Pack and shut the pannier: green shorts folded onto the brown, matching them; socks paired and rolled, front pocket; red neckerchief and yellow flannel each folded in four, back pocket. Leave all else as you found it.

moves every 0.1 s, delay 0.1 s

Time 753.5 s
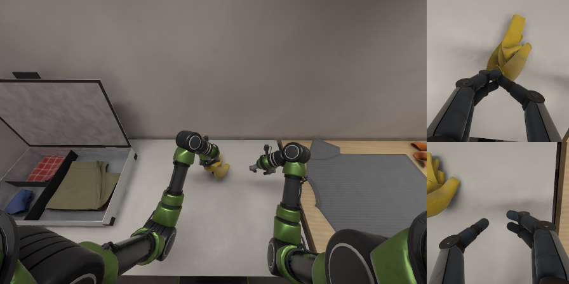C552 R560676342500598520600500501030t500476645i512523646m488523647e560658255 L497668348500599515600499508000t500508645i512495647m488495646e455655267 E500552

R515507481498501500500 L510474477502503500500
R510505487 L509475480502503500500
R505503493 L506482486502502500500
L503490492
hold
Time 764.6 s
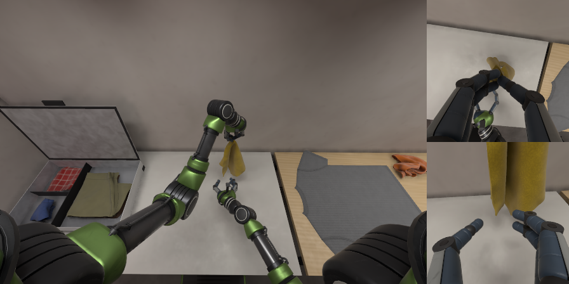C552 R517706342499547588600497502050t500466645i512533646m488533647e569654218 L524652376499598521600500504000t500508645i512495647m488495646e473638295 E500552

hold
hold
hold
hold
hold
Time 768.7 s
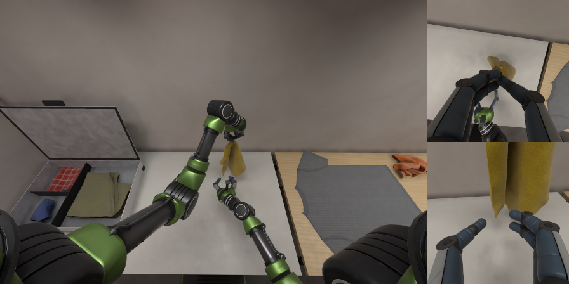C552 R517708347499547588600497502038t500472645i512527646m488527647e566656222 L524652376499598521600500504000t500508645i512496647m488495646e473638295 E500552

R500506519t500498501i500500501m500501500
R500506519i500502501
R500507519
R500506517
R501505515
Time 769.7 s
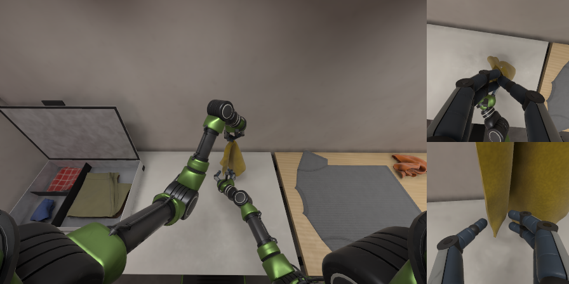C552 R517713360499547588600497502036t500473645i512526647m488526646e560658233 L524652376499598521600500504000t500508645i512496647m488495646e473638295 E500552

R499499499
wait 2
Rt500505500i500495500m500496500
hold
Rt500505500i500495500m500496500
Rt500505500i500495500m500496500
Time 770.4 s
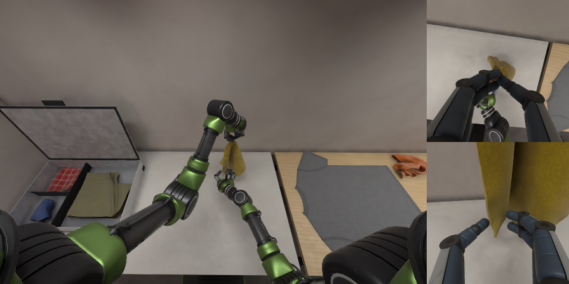C552 R517713360499547588600497502028t500478645i512521647m488523646e560658233 L524652376499598521600500504000t500508645i512496647m488495646e473638295 E500552

Rt500505500i500495500m500496500
Rt500505500i500495500m500496500
Rt500505500i500495500m500496500
Rt500505500i500495500m500496500
Rt500505500i500495500m500496500
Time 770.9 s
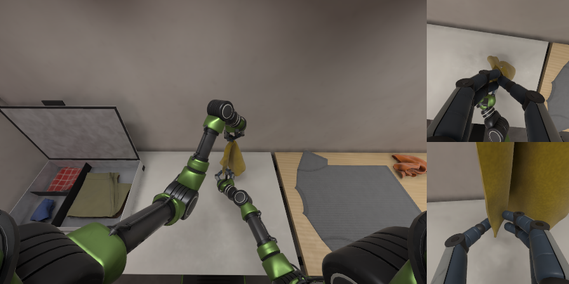C552 R517713360499547588600497502013t500485645i512514647m488517646e560658233 L524652376499598521600500504000t500508645i512496647m488495646e473638295 E500552

Rt500505500i500495500m500496500
Rt500505500i500495500m500496500
Rt500505500i500495500m500496500
Rt500505500i500494500m500496500
Rt500505500i500494500m500496500
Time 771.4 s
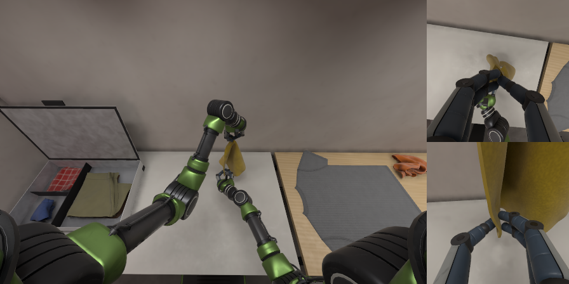C552 R517713360499547588600497502003t500491646i512509647m488512647e560658233 L524652376499598521600500504000t500508645i512496647m488495646e473638295 E500552

Rt500506499i500493499m500495500
Rt500502499i500492499m500494500
Ri500495498m500493499
Ri500496498m500492499
Rm500492499
Rm500492498
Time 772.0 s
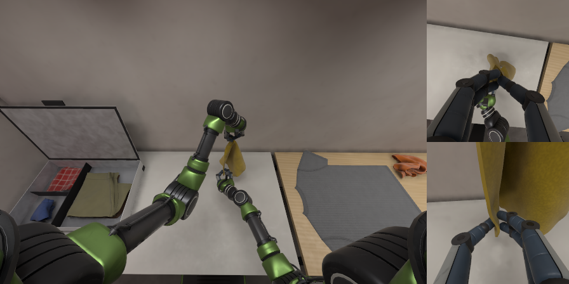C552 R517713360499547588600497502002t500489647i512507649m488509648e560658233 L524652376499598521600500504000t500508645i512496647m488495646e473638295 E500552

Rt500509497i500492497m500494497
Rt500516493i500486494m500489494
Rt500523488i500481491m500484491
Rt500523487i500481490m500482491
hold
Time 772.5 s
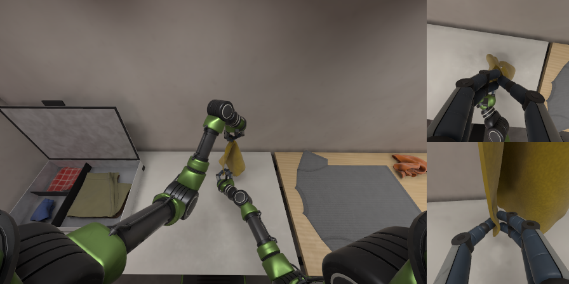C552 R517713360499547588600497502000t500490647i512506648m488507648e560658233 L524652376499598521600500504000t500508645i512496647m488495646e473638295 E500552

Rt500523488
hold
hold
hold
hold
hold
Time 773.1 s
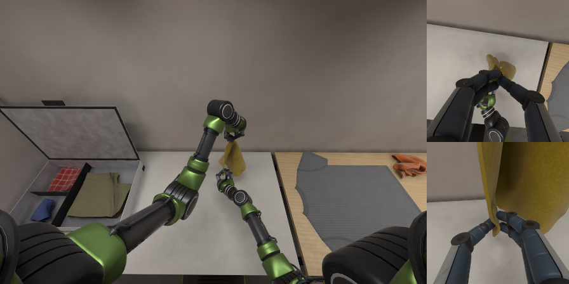C552 R517713360499547588600497502000t500490647i512506648m488507648e560658233 L524652376499598521600500504000t500508645i512496647m488495646e473638295 E500552

hold
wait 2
R502499498500499498500 L495499497500498499500
R504498497500498496500 L489498495500496499500
R507496496500496494500 L482498493500494498500
R509495495500495492500 L476498491501492498500
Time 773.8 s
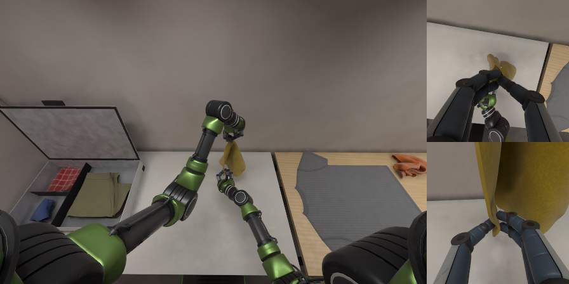C552 R518712360499547588600494504000t500490647i512506648m488507648e560658233 L523652375500598521600499507000t500508645i512496647m488495646e472639294 E500552

R511494494500495490500 L472498489501490498500
R511493494500495489500 L469499488501489498500
R511491494500494489500 L469499487500489498500
R510491493500494489500 L469499487500489497500
R509490493499494488500 L470500487501488497500
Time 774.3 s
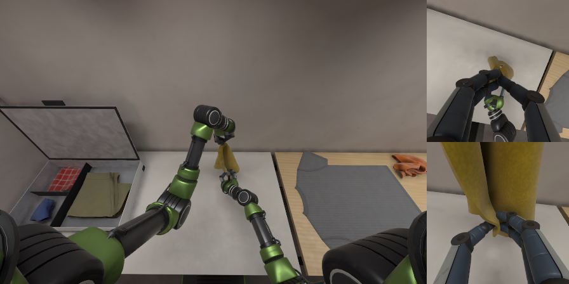C552 R523710358499547588597479512000t500490647i512505648m488507648e561658229 L510652371500598522597495522000t500508645i512496647m488495646e465645288 E500552

R507489492499493486500 L470500487501488497500
R507487492499493485500 L470501487501488497500
R506487492499492485500 L470501487501488498500
R506486492498492485500 L471502487500487498500
R505485492498492485500 L472502487500487497500
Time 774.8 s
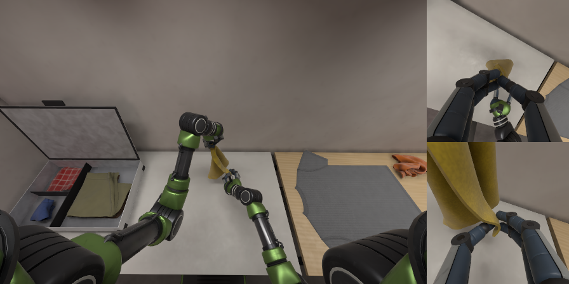C552 R525705355499548588590463522000t500490646i512505648m488507648e561657227 L499652366500597523593491537000t500507645i512495647m488495646e460650281 E500552

R504484491498492485500i500482491 L473503487500488497500
R503484491499492486500 L473504487501488497500i500514493
R502483492499492486500 L474504487501488498500
R501482492499492486500 L475504486501488498500
R501481492498492485500 L475505486501488497500
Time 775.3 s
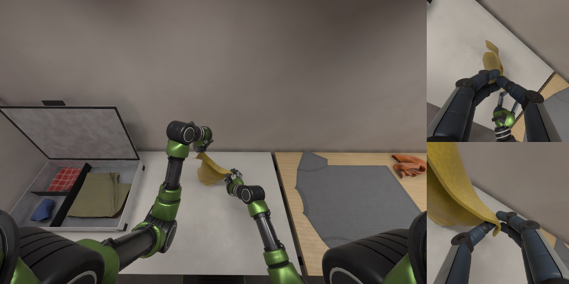C552 R527698352499550587576444533000t500490646i512505648m488507648e562657225 L487654361500597524583487554000t500506644i512495647m488499644e454654271 E500552

R501481492498492485500 L475507486501488497500
R501480492498492486500 L475508486501488497500
R500479492498491486500 L476509485500488498500
R500478492498491486500 L478510485501488497500
R500478493497491486500 L479511485500488497500
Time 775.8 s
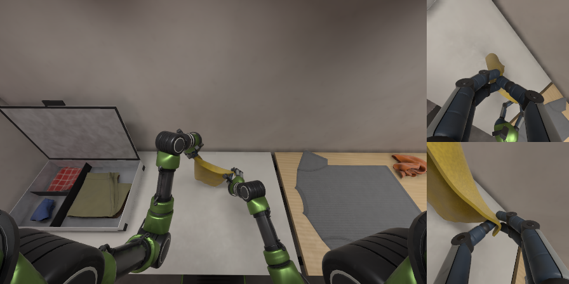C552 R527691349499552585560432542000t500490646i512505648m488507648e562657226 L478657356500597525574483566000t500506644i512495647m488499644e451656263 E500552

R500478493497492486500 L481512486501488497500
R500478493498492486500 L482512486501488498500
R499478493498491486500 L484512486501488498500
R498478493498491486500 L485513486500489498500
R497477494498491486500 L487514486500489497500
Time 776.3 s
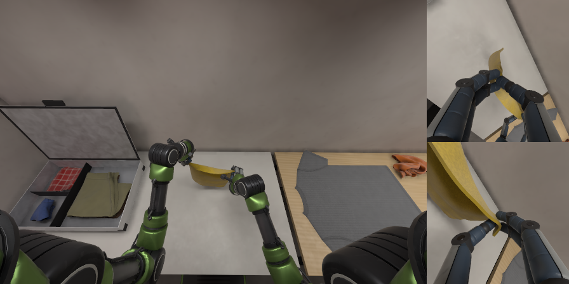C552 R527683346499555583540424551000t500490646i512505647m488507648e562657229 L471662350500597526561480577000t500506644i512495647m488499644e448658252 E500552

R497477495498491486500 L488514487500489497500
R497479495499492487500 L490514488500490497500
R497481495499492488500 L491513489500491498500
R497484496499494491500 L494511491500493498500
R498488497499495493500 L496507493500494499500
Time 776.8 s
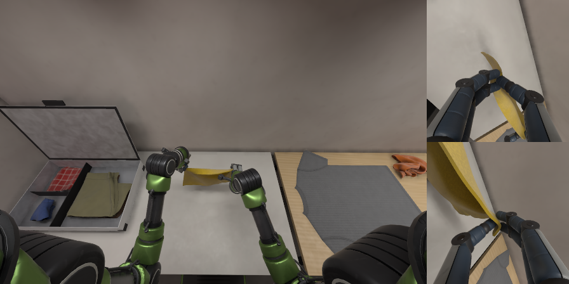C552 R526674345499557582519419556000t500491646i512505647m488507648e562658234 L467668346500597525548478585000t500506644i512495647m488499644e447659242 E500552

R499493498 L498504495
hold
hold
R500499499
hold
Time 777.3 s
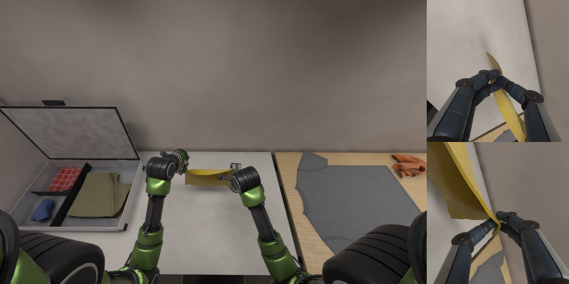C552 R526672344499558582513419557000t500491646i512505647m488507648e561658236 L466670345500597525545477587000t500506644i512495647m488499644e446659239 E500552

hold
hold
hold
hold
hold
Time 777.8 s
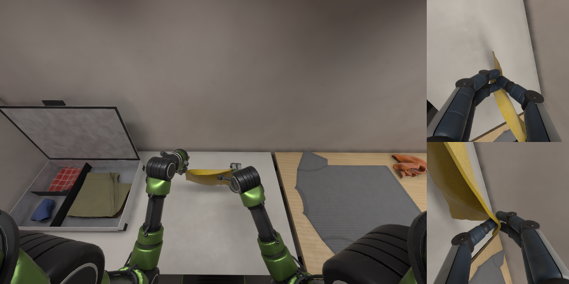C552 R526672344499558582513419557000t500491646i512505647m488507648e561658236 L466670345500597525545477587000t500506644i512495647m488499644e446659239 E500552

hold
hold
hold
hold
hold
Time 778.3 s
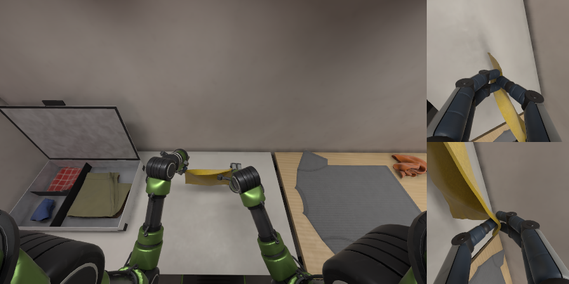C552 R526672344499558582513419557000t500491646i512505647m488507648e561658236 L466670345500597525545478587000t500506644i512495647m488499644e446659239 E500552

hold
hold
hold
hold
hold
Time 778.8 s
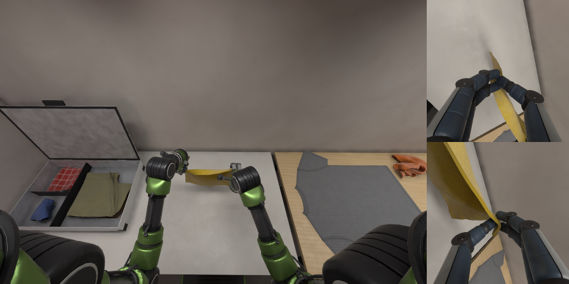C552 R526672344499558582513419557000t500491646i512505647m488507648e561658236 L466670345500597525545478587000t500506644i512495647m488499644e446659239 E500552

hold
hold
hold
hold
hold
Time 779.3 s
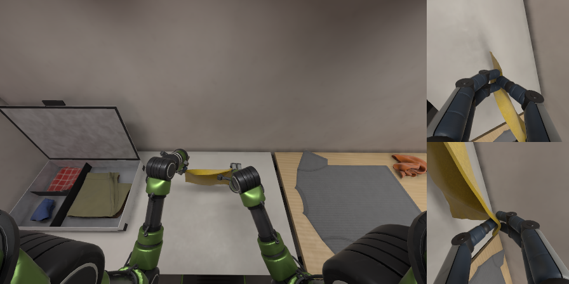C552 R526672344499558582513419557000t500491646i512505647m488507648e561658236 L466670345500597525545477587000t500506644i512495647m488499644e446659239 E500552

hold
hold
hold
hold
hold
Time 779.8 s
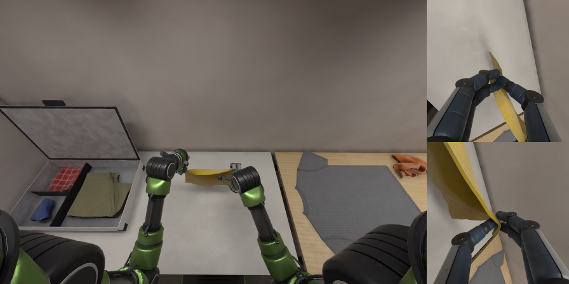C552 R526672344499558582513419557000t500491646i512505647m488507648e561658236 L466670345500597525545478587000t500506644i512495647m488499644e446659239 E500552

hold
hold
hold
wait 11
R500499495 L499500495
R501499491501500499500 L499500490
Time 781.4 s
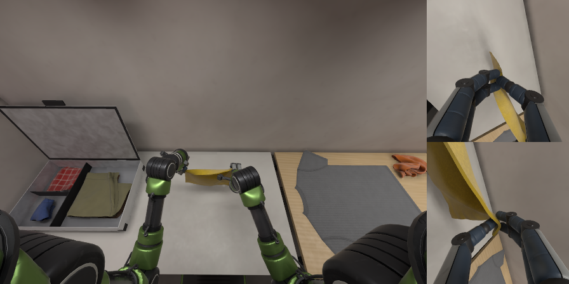C552 R526672344499558582513419557000t500491646i512505647m488507648e561658236 L466670344500597525545478587000t500506644i512495647m488499644e446659239 E500552

R501500484501499499500 L498501484
R502500480502499498500 L499501479
R502501476502499498500 L498503476501500500500
R502501475502499498500 L499504474
R502502475502499498500 L499506474
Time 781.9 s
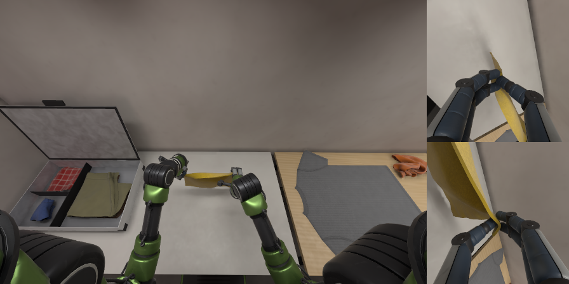C552 R526672338500556583511418556000t500491646i512505647m488507648e564658230 L465670338500597526545477586000t500506644i512495647m488499644e445658233 E500552

R501502476502499498500 L499507475
R501504476500499498500 L499509475
R500506475 L500510475
R500510475498499500500 L500513475
R500513477498500500500 L500516478
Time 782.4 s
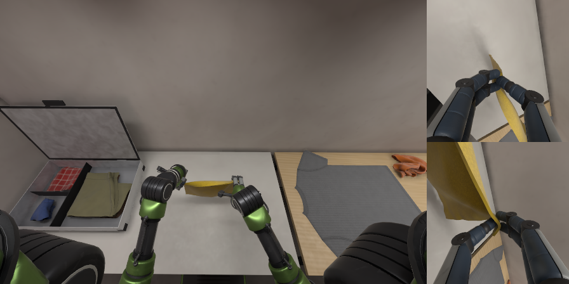C552 R527674328500555583508417555000t500491646i512505647m488507648e571655222 L465674328500597526545477586000t500506644i512495647m488499644e442656220 E500552

R500515485496500500500 L500518484
R500517493495500500500 L500520493499500499500
R500519503494500500500 L500521502499499499500
R500521510493500500500 L499523510
R500520514493500500500 L500522514499499500500
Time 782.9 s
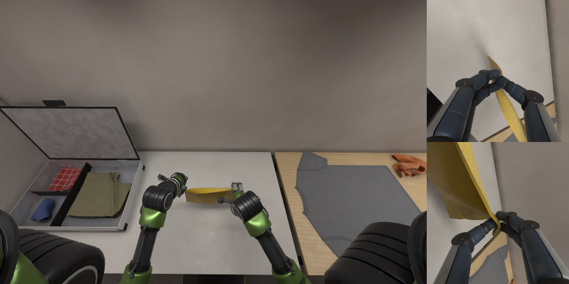C552 R527681324500560580508420560000t500491646i512505647m488507648e573654219 L465682324500597525544477587000t500506644i512495647m488499644e440653213 E500552

R500520515494500500500 L500522516499499500500
R500518516494500500500 L500520516499499500500
R500517517495500500500 L500518517499499500500
R500516518495500500500 L500517518499499500500
R501515519495500500500 L500516519499499500500
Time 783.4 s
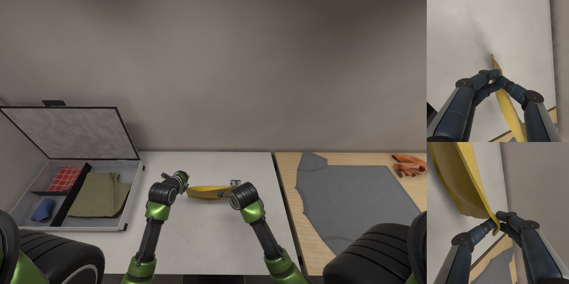C552 R527689331500567574508426567000t500491646i512505647m488507648e566657227 L465691331500597524543479588000t500506644i512495647m488499644e442655219 E500552

R501515520495500500500 L500516520499499500500
R500514521495500500500 L500515521499499499500
R500515521495500500500 L500515521
R500515520496500500500 L500515520499499500500
R500515520496500500500 L500515519499500500500
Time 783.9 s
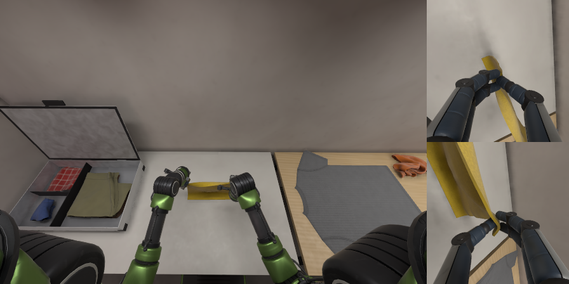C552 R527695339500572570508431572000t500491646i512505647m488507647e562658234 L465697339500598522542480589000t500506644i512495647m488499644e444657226 E500552

R500514519497500500500 L500515519499500500500
R500514519497500500500 L500515519499500500500
R500514519497500500500 L500515520499499500500
R501514520497500500500 L500515520499499500500
R501514520497500500500 L500515520499499500500
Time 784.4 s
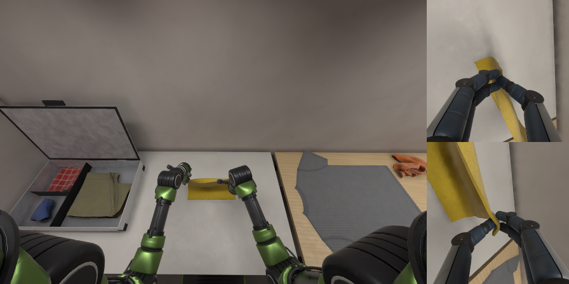C552 R527702347500575566508434575000t500491646i512505647m488507647e558659242 L465704347500598520541482589000t500506644i512495647m488499644e446658234 E500552

R501514520497500500500 L500515520
R500514520497500500500 L500515520499499500500
R500514520497500500500 L500515519
R500514520497500500500 L500515519
R500514519 L500514520
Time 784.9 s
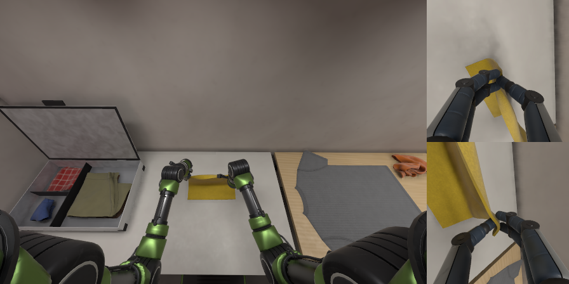C552 R527709357500578562508438578000t500491646i512505647m488507647e554658253 L465711357500598518540483590000t500506644i512495647m488499644e447659245 E500552

R500515519498500500500 L500515519
R500514519498500500500 L500515520500499500500
R501515519497500500500 L501516519
R501515519 L501515519
R500514519498500500500 L500515519
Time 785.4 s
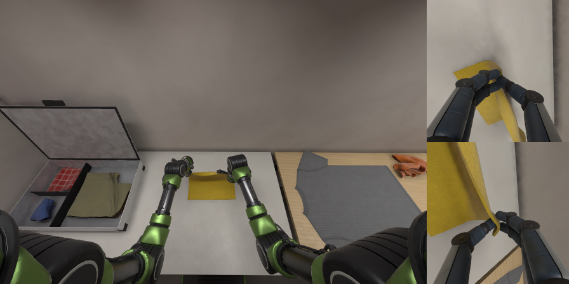C552 R527715365500580560508441580000t500491646i512505647m488507647e552657263 L465718365500598518539484591000t500506644i512495647m488499644e448658253 E500552

R500513517498500500500 L500514517
R500512515498500500500 L500513515500499500500
R500509512 L500510512
R501507508 L500507508
hold
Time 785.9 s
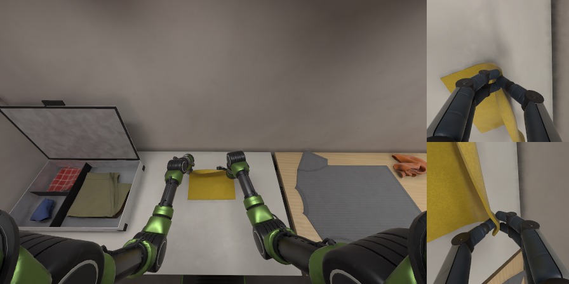C552 R526720371500582558508442581000t500491646i512505647m488507647e550655269 L465723371500598517539484591000t500506644i512495647m488499644e449657259 E500552

R500501501 L500501501
R500500500
hold
hold
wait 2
R501499496 L501500496
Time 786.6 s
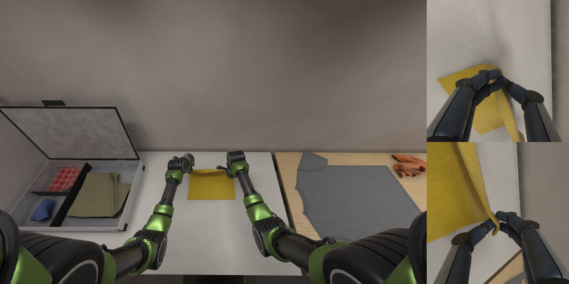C552 R527721372500582558508442581000t500491646i512505647m488507647e550654271 L465724372500598518538484591000t500506644i512495647m488499644e449657261 E500552

R501500492 L501501492
R502502487 L501503487
R502504483 L501504484
R502506480499499501500 L501505481
R502507479 L501507479
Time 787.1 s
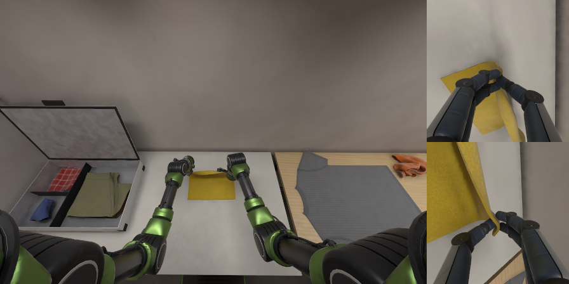C552 R527722368500582558508442581000t500491646i512505647m488507647e551655268 L465725368500598518538484591000t500506644i512495647m488499644e449657258 E500552

R502508479 L501507479500500499500
R501508479500500500500 L501509478499500499500
R500510479 L500509479498500500500
R500510479 L500511479
R500511479 L500512480498500500500
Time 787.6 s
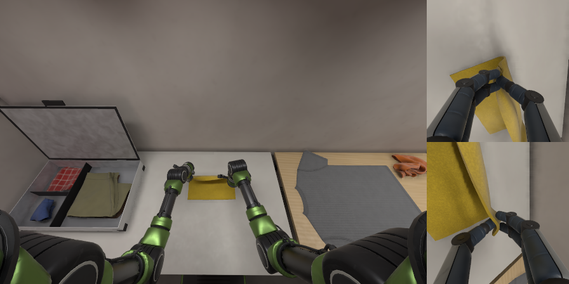C552 R527725360499582557508443582000t500491646i512505647m488507647e552657261 L465728360500599516538485591000t500506644i512495647m488499644e448658251 E500552

R500512480 L500512480498500500500
R500513480 L500512480498500500500
R500513481 L500512481498500500500
R500514482 L500513482498500500500
R500514483 L500513483498500500500
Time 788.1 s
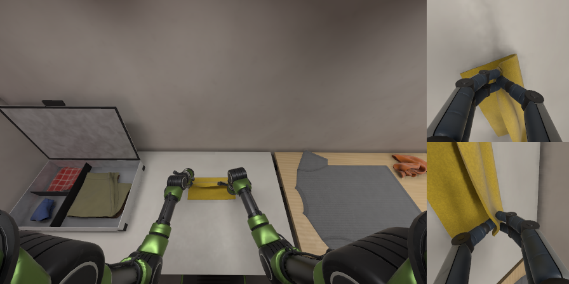C552 R527731352499582557508443582000t500491646i512505647m488507647e554658254 L465734352500599514538487591000t500506644i512495647m488499644e447659246 E500552

R501514484 L500512485498500500500
R501513485 L500512486498500500500
R500511489 L500509489
R500508492 L500507492499500500500
R500505495
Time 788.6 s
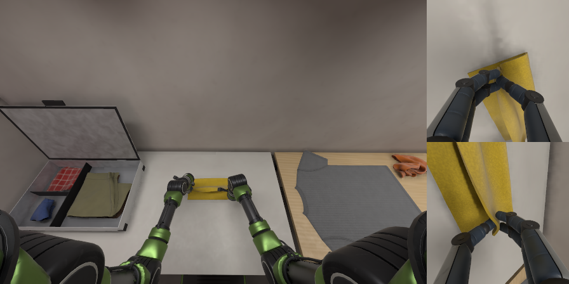C552 R528736347499582557508443582000t500491646i512505647m488507647e555659250 L465739346500599511538490592000t500506644i512495647m488499644e447659243 E500552

hold
R500500498 L500500498
hold
hold
hold
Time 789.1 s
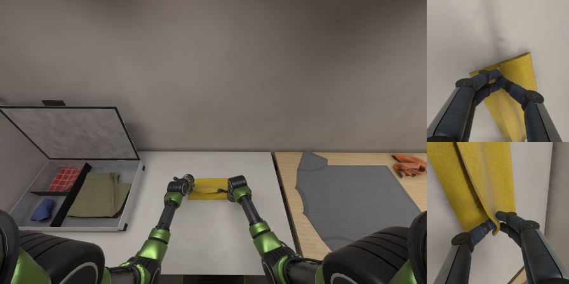C552 R528737346499582557508443582000t500491646i512505647m488507647e555659249 L465739346500599511538490592000t500506644i512495647m488499644e447659242 E500552

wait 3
R500500498 L500499498
R501500497 L500499496
R501501495501500500500 L500499493499500500500
R501501493 L500499491498500500500
R501502491501499499500 L500499489
R502502490501499499500 L500499488498500500500
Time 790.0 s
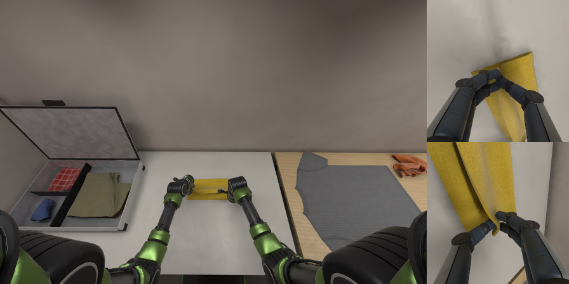C552 R528737345499582558508443581000t500491646i512505647m488507647e556659247 L465739344500600509538491592000t500506644i512495647m488499644e446659241 E500552

R502503490501499499500 L500500487498500500500
R502504490502499499500 L500500488498500500500
R502505490 L500500488497500500500
R502505489502499499500 L500501487497500500500
R502506489 L500503489496500500500
